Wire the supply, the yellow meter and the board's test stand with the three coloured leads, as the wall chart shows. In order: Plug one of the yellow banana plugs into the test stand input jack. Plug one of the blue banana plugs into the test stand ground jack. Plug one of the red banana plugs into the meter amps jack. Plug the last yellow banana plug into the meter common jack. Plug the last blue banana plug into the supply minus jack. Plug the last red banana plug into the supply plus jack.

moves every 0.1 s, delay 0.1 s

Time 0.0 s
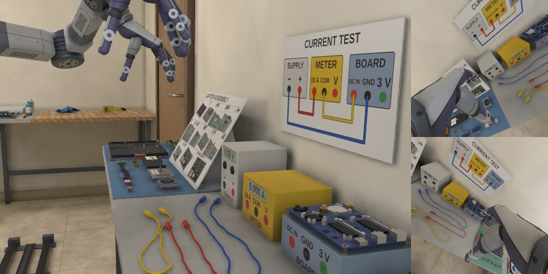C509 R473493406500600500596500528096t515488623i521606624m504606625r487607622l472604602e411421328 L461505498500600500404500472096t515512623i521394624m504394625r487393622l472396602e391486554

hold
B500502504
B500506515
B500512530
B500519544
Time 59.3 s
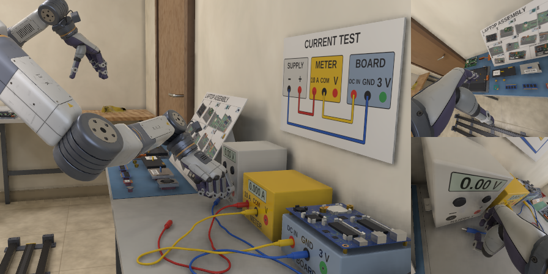C509 R504584496512598512586496449008t518530607i518564608m507543574r490540566l478539559e445536425 L401505580500600500431500428096t515512623i521394624m504394625r487393622l472396602e312486594

R500511500
R500510500
hold
hold
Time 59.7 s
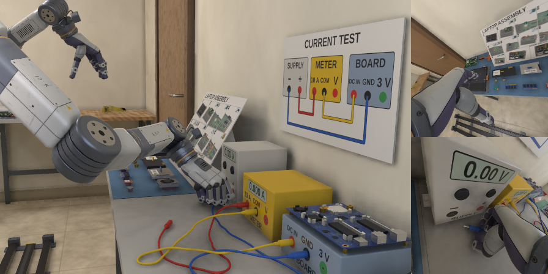C509 R504588496513598512586496449008t518530607i518564608m507543574r490540566l478539559e444537426 L401505580500600500431500428096t515512623i521394624m504394625r487393622l472396602e312486594

Rt500504500i501495500
hold
Ri501495500
Rt499502500i500495500
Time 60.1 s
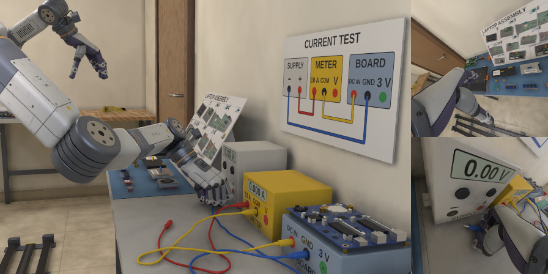C509 R504588496513598513586496449003t518534606i519559608m507543574r490540566l478539559e443538426 L401505580500600500431500428096t515512623i521394624m504394625r487393622l472396602e312486594

Ri500495500
Ri499500500
R500501500t501506496i502492495m500500499r500500498l501500499
Rt502516490i503485489m500500497r500500497l501500497
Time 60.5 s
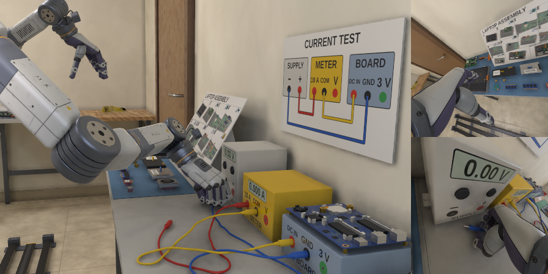C509 R504588496513598512586496449000t517535606i518557608m507543574r490540566l478539559e443538426 L401505580500600500431500428096t515512623i521394624m504394625r487393622l472396602e312486594

R500499500t503518488i504482487
R497491499501501500500t502513492i502488492m500500497r500500497l501500497
R493482498501502500500t501510496i501490496m500500497r500500497l501501497
R489476498502504500500t501508497i501491497m500500497e503496494
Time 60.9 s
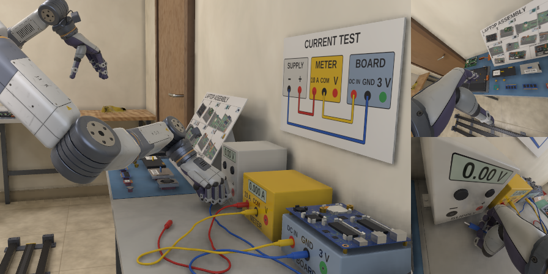C509 R503586495513598513585496448000t517538604i520553606m507543571r490540563l479539556e443537425 L401505580500600500431500428096t515512623i521394624m504394625r487393622l472396602e312486594

R489475500503506500500m500500497r500500497l500500498e502496497
R490479504506511499500t502510495i500490494m500500497l500500498e500500504
R490484508508514500500t503511495i499490494m500500497r500501497l500500498
R490488510509517500500m500500497l500501498
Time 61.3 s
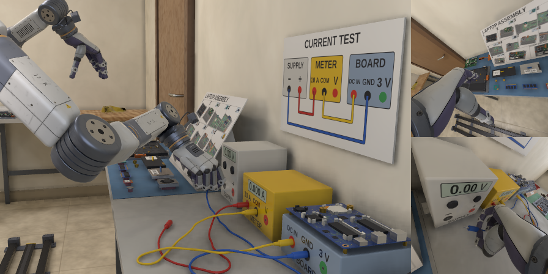C509 R499577496515597517579499439000t516538605i522552607m507543567r490540559l479540553e444537424 L401505580500600500431500428096t515512623i521394624m504394625r487393622l472396602e312486594

R491489511510518500500m500500497r500501498
R492493512510518499500i502489493m500501498r500501498l500501499
R493497512510518499500
R495504513510518500500
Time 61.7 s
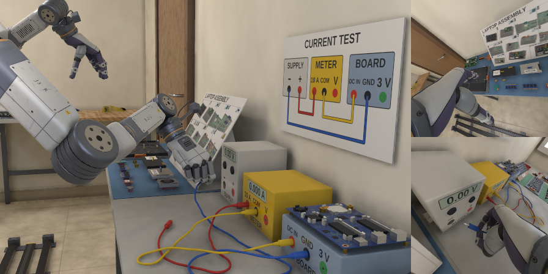C509 R496573501520594526563508422000t516537606i519553608m507544564r490541557l479541551e441540430 L401505580500600500431500428096t515512623i521394624m504394625r487393622l472396602e312486594

R497509513510518500500m500501499r499502499l500501500
R499513514510517500500
R502515512508515499500
R507517509506511500500
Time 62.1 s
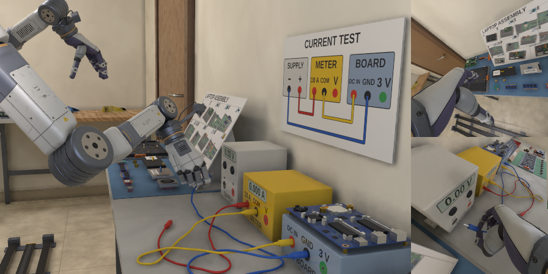C509 R495577506527590533543519412000t517537606i520552608m507545563r490543556l478542551e437543438 L401505580500600500431500428096t515512623i521394624m504394625r487393622l472396602e312486594

R510517506504507500500
R508512503
hold
hold
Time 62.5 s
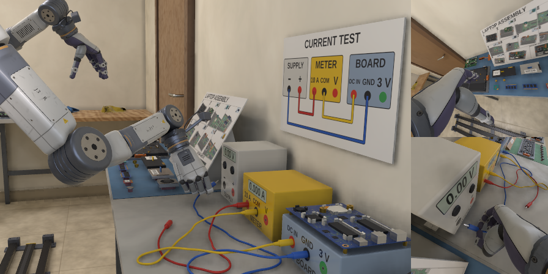C509 R498583508530589535535524409000t517537606i520552608m507545563r490543556l478542551e435544443 L401505580500600500431500428096t515512623i521394624m504394625r487393622l472396602e312486594

hold
hold
hold
R501499501499501502500
R500498501498503506500
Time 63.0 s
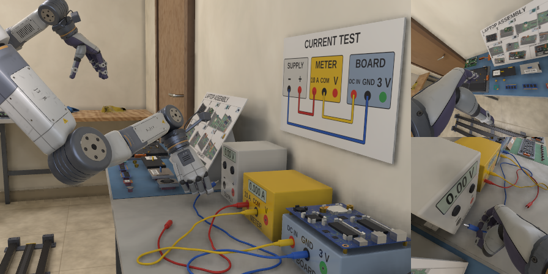C509 R498582508530589535535524409000t517537606i520552608m507545563r490543556l478542551e435544443 L401505580500600500431500428096t515512623i521394624m504394625r487393622l472396602e312486594

R500497502497504510500e508490514
R500498501497505513500
R500497502496506516500
R499496502495507518500
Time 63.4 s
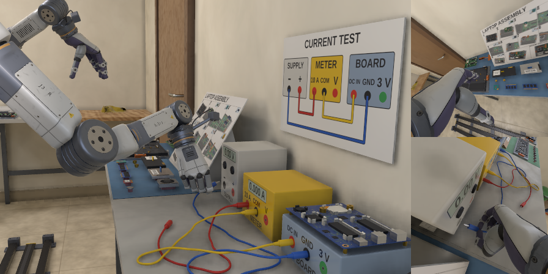C509 R498582508519593530526524407000t517537606i520552608m507545563r490543556l478542551e437541448 L401505580500600500431500428096t515512623i521394624m504394625r487393622l472396602e312486594

R499496503495507518500
R499496502495507517500
R499497502496505515500
R500497501497504512500
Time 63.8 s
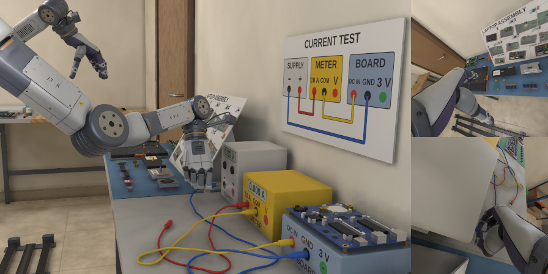C509 R497581509501597523513523404000t517537606i520552608m507545563r490543556l478542551e441534459 L401505580500600500431500428096t515512623i521394624m504394625r487393622l472396602e312486594

R500499501498503507500
R501499500498502504500
R502500500
R503499501
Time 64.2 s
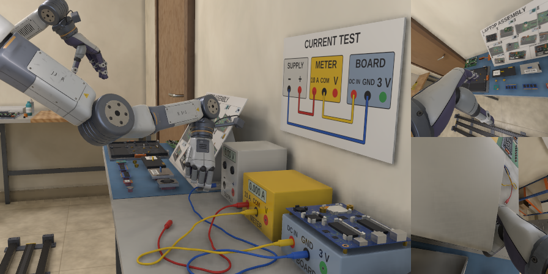C509 R496580509490598520506520402000t517537606i520552608m507545563r490543556l478542551e443529464 L401505580500600500431500428096t515512623i521394624m504394625r487393622l472396602e312486594

R503500501
R503500501
R503500501
R503500501
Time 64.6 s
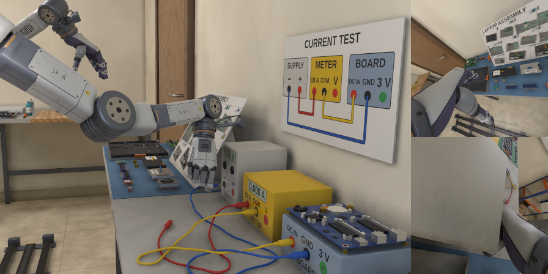C509 R497580510490598519506520402000t517537606i520552608m507545563r490543556l478542551e443527466 L401505580500600500431500428096t515512623i521394624m504394625r487393622l472396602e312486594

R503500501
R503500501
R503500501
R504500501
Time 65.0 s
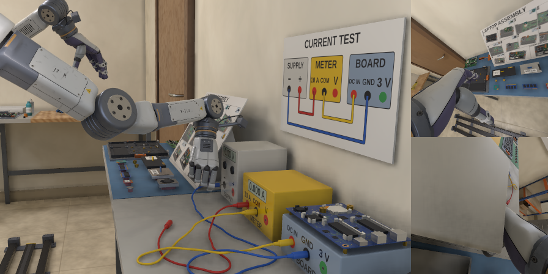C509 R499580510490598519506520402000t517537606i520552608m507545563r490543556l478542551e444526467 L401505580500600500431500428096t515512623i521394624m504394625r487393622l472396602e312486594

R505500501
R508499502
R510499503t503513493i502488492
R513497504t503515491i502486490
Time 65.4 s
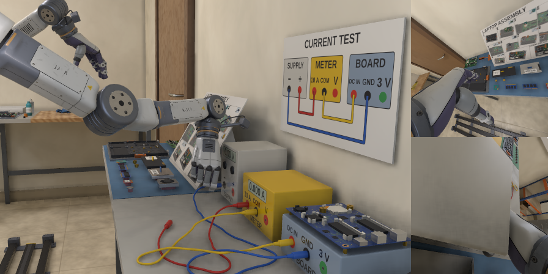C509 R500580510490598519506520402000t516538606i520552608m507545563r490543556l478542551e445524468 L400505580500600500431500428096t515512623i521394624m504394625r487393622l472396602e312486594

R513497503t504518489i503483488
R515497503t505520488i504481486
R513497503t507521485i505479483
Rt508523483i506476480
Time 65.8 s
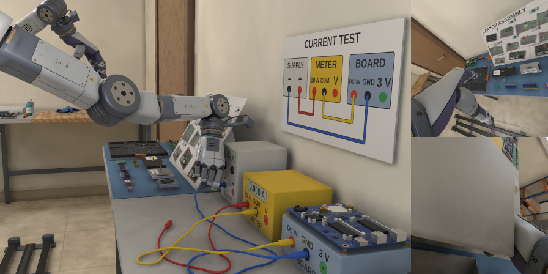C509 R503580511489598519506520402000t514539606i519553609m507545563r490543556l478542551e446519472 L400505579500600500431500428096t515512623i521394624m504394625r487393622l472396602e312486594

Rt508523483
R509497502
Rt508523482
hold
R507498502
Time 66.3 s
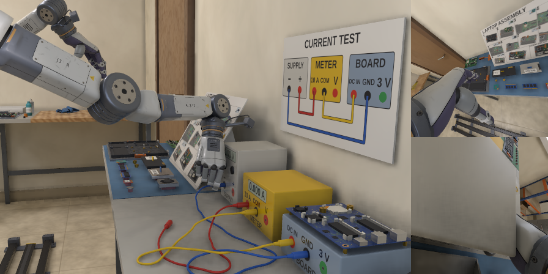C509 R503580511489598519506520402000t513540606i519554609m507545563r490543556l478542551e446518472 L400505580500600500431500428096t515512623i521394624m504394625r487393622l472396602e312486594

R504498501
R502499501
R500499500
R500499500t507521484i506478482m500500501r500500501
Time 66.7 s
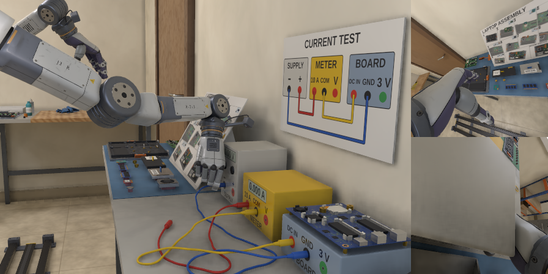C509 R503580511490598519506520402000t514540606i519553609m507545563r490543556l478542551e446520471 L400505580500600500431500428096t515512623i521394624m504394625r487393622l472396602e312486594

Rt505511492i503490491m500498503r501498503l501499503
Rt504497498i500504497m500498509r500499505l501497505
Rt503491501i499510499m500499506r500499505l500498504
Rt503490502i499510500m500500504r500499504
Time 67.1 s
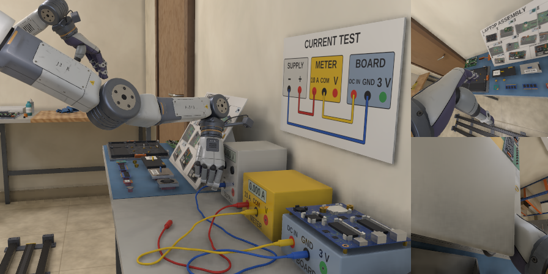C509 R502580511490598519506520402000t515538605i519556607m507543568r490541560l479540555e446520470 L401505580500600500431500428096t515512623i521394624m504394625r487393622l472396602e312486594

Rt503491503m500500502r500500502l500500502
Rt501497500i500502500m499500505r500500502
Rt500501499r500500502
Ri500499500r500500502l501500502
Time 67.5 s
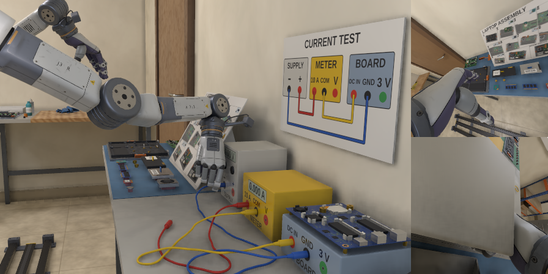C509 R503579511490598519506520402010t518529608i518564608m506543572r490541563l478539557e446520471 L401505580500600500431500428096t515512623i521394624m504394625r487393622l472396602e312486594

R500500500r500500502
R500495499
R499486498r500499501l500500501
R498480494500498499500e507505481
R496480491501495498500e516502465
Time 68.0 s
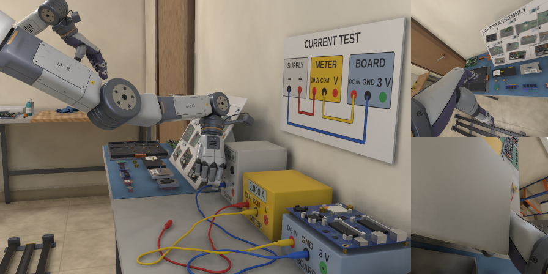C509 R503577511490598519506520402008t518531607i518564608m506543574r490541566l479539559e446521470 L401505580500600500431500428096t515512623i521394624m504394625r487393622l472396602e312486594

R493486485500491497500e523497451
R489494478499486497500e520499445
R486498473499483497500e514502444
R485499472499481496500e508504446
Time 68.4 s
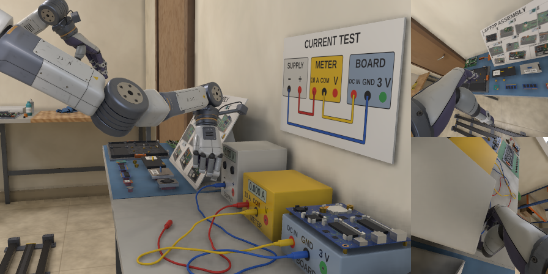C509 R501571505493598518518519404008t518531607i518564608m506543574r490540566l479539559e453521453 L401505580500600500431500428096t515512623i521394624m504394625r487393622l472396602e312486594

R485498471499481496500e505502448
R486498471499481496500
R487497471500481495500
R486499471500480495500
